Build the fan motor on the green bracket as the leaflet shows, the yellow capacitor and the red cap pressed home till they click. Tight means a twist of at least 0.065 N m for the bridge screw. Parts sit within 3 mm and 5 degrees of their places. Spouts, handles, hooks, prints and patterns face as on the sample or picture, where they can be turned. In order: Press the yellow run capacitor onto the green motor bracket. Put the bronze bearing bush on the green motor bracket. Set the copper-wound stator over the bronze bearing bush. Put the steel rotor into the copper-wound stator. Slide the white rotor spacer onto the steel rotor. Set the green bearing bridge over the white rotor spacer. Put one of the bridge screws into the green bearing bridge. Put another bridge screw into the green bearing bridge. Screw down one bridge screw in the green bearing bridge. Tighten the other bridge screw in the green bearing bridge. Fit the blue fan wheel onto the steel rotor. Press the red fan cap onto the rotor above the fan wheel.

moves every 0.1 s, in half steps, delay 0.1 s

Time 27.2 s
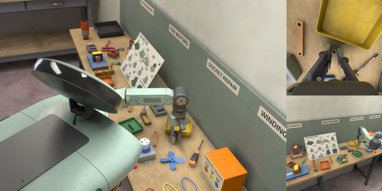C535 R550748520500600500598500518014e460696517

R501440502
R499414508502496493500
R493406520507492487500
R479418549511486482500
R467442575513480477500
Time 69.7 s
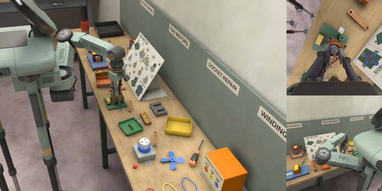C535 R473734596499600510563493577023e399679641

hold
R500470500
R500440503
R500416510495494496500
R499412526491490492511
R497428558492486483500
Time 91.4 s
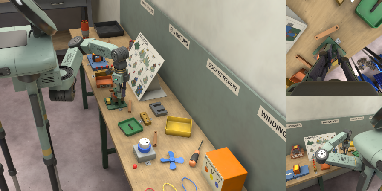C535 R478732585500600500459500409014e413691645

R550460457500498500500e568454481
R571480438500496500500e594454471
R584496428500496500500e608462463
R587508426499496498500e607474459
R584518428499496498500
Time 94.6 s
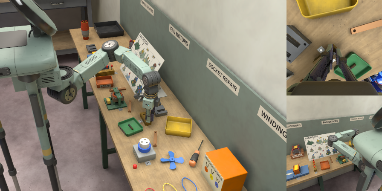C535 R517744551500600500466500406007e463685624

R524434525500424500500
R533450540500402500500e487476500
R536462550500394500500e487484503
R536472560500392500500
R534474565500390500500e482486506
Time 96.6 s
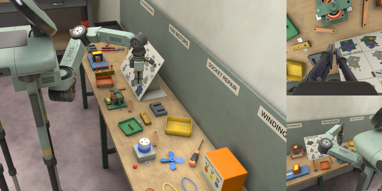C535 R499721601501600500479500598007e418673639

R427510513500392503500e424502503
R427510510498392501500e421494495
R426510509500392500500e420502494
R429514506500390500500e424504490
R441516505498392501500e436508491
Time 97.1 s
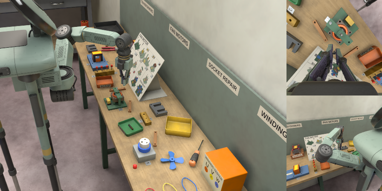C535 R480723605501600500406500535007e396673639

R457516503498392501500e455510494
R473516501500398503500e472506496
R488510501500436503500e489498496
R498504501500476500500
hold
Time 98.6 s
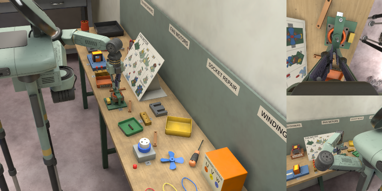C535 R469731605500600500414500449007e385676637

hold
hold
R497502500500544500500
R496500498500590500500
R494500499500612500500e514562525
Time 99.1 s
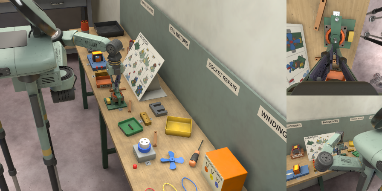C535 R469732605500600500405500468007e385678638

R493500500500614500500e507542515
R494500502500612500500e502522506
R495500504501610502500e493502500
R495500504501610502500e493502500
R495500506500612500500e493500498
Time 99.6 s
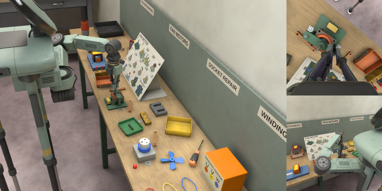C535 R467732605500600500424500565007e386686641

R496500505500614500500e493496498
R498500507501612502500e498502501
R499500508500612500500e496498498
R500500507500614500500e497500500
R500500507502614499500e500496497
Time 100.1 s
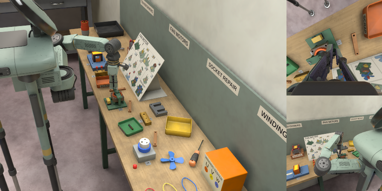C535 R467732607500600499517501599007e385687641

R502500506502612499500e500496497
R505500506502612499500e503502500
R505500506502614499500e503494498
R505500504502612499500e507506502
R507500502502612499500e506500501
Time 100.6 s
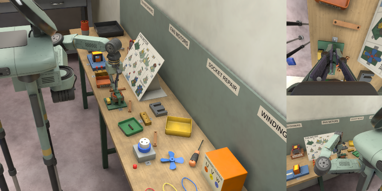C535 R468732608500600500596500526007e385687641

R507500502500614500500e507502502
R506500501500614500500e504494499
R506500498500612500500e508504504
R506500498500614500500e507500502
R505500496500614500500e503494500
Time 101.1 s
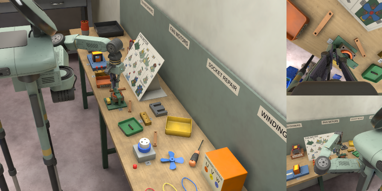C535 R469732608500600500579500438007e387687642

R504500495502612499500e506498501
R502500496500614500500
R502500496500604500500e518542514
R500500497500568500500
hold
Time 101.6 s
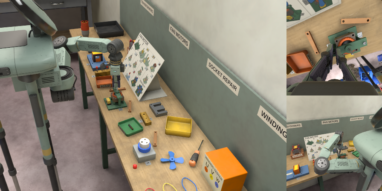C535 R470732607500600500493500400007e390691643

hold
R501500502500500500500
hold
R501500502500500500510
R500500500500500500507
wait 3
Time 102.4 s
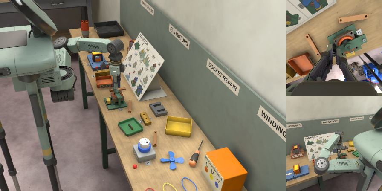C535 R470732606500600500488500401007e391693644

hold
R500500500500492500500
R500500503500452500500
R499500506500410500500e479456486
R499500506502388499500
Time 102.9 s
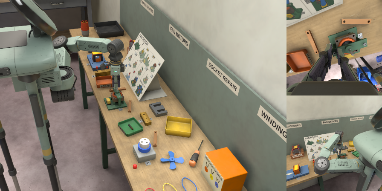C535 R470732607500600500512500401014e390691643

R496500505502386499500
R495500504499384498500e476446475
R495500504499386498500e477452477
R494500502500386500500e486476488
R494500502500386500500e493506500
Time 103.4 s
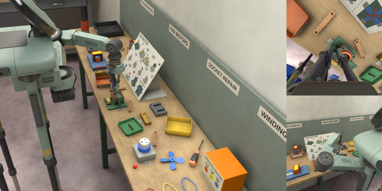C535 R469732608500600500592500462014e384677638

R494500502500384500500e492502499
R494500499500384500500e493498498
R495498496500382500500e493496498
R495500496500386500500e493496498
R495500496500386500500e497502500
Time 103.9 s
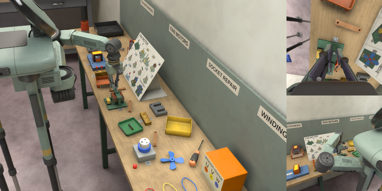C535 R468732608500600500578500563014e382676637

R496500495500386500500e501510504
R500500493500384500500e500498500
R500500493500384500500e502496499
R500500493500382500500e503498500
R501500494500386500500e503498500
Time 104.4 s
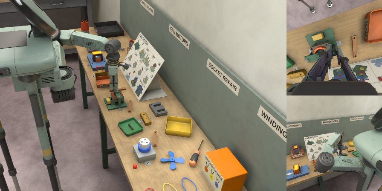C535 R467732606500600500483500599014e382676637

R504500495500386500500e507502502
R505500496500384500500e509508506
R506500498500384500500e507500502
R506500498500386500500e507500502
R506500498500382500500e506496501
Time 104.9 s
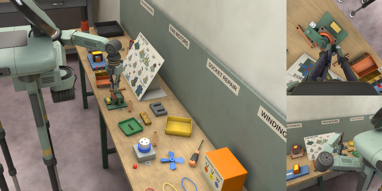C535 R468732605500600500406500534014e384676637

R507500500500382500500e504492499
R506500501500384500500e504496499
R506500501500392500486e502490496
R504500502500430500500
hold
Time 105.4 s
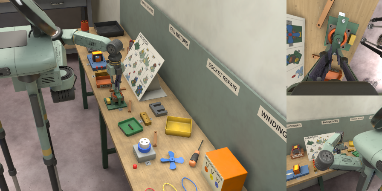C535 R470732605500600500421499439010e385675637

hold
R500500500500500500500
hold
R500500500500508500500
R497500500500548500500
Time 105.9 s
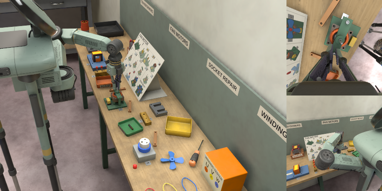C535 R470732605500600500423499437007e385674637

R496500498500592500500e508554524
R493500498500614500500
R493500500500616500500
R493500500500614500500e500530510
R494500502500618500500e493504500
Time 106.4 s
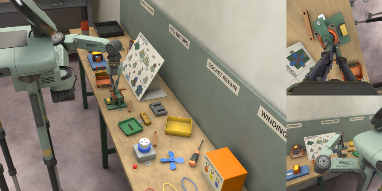C535 R468732605499600500401499517007e387685641

R494500505500618500500e492502499
R495500506500618500500e490500497
R496500505500620500500e490498497
R498500507500616500500e494502499
R500500507500618500500e494500499
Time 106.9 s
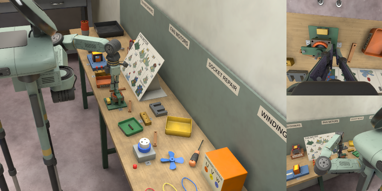C535 R467732606500600500480500598007e385686641

R500500507500616500500e496498498
R502500506500616500500e499498498
R504500505500616500500e500498500
R505500506500618500500e507506502
R505500504500616500500e506500501
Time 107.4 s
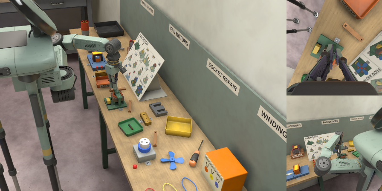C535 R467732608500600500569500572007e384686641

R507500502500618500500e507504502
R507500502500618500500e506498501
R507500500500618500500e504498502
R506500498500616500500e507500502
R506500498500620500500e506496501
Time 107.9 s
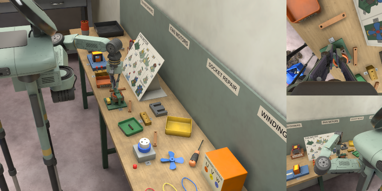C535 R469732608500600500596500473007e386687641

R505500496500616500500e510504503
R504500495500618500500e506498501
R502500493500618500500e509512506
R502500493500618500500
R501500494500608500500e521546514
